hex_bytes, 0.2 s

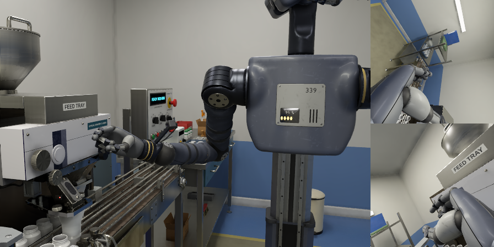R -208 148 784, -33 1 -94, -81 -52 28, 18, tips 15 24 124, 15 69 125, 6 44 75, -10 40 66, -21 39 60. L 216 -221 628, -99 -13 -2, 3 -42 91, 96, tips 15 12 123, 21 -106 124, 4 -106 125, -13 -107 122, -28 -104 102. Camera 1380, 0 12 99, 100 0 0

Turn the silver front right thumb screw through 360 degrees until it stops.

5F47E36A66E5746A09D0C800800800800800800800800800800800800800800800800800800800800800000800800800800800800800800800800800800800800800
